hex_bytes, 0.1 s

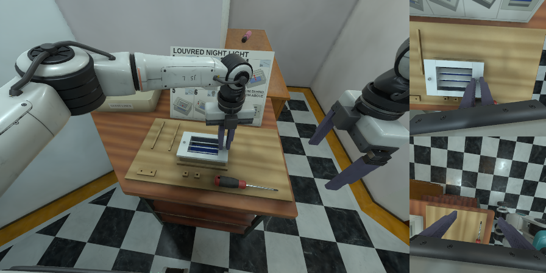R 303 341 222, 0 100 0, -15 0 -99, 123. L 67 421 338, 0 100 0, 100 0 6, 14. Base. Head 4 48. Camera 1300, 0 74 67, 100 0 0

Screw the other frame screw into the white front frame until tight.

8008008008008008000A4800800800803804532E4C800800800800800
